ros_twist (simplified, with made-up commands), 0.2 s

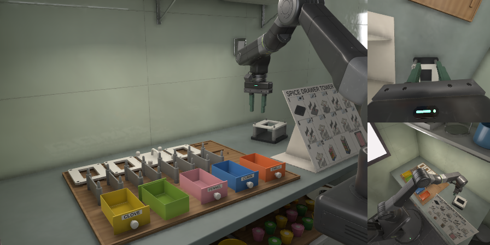R 684 -298 154, 0 0 -100, 96 27 0, 40. Base. Camera -141 702 410, 78 -57 -24, -59 -80 -3

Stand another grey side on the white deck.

twist: {linear: {x: -0.014, y: 0.234, z: 0.049}, angular: {x: -0.01, y: -0.01, z: 0.31}}
gripper: {position: 0.040}
cmd_vel: {linear: {x: 0.000, y: 0.000}, angular: {z: 0.00}}
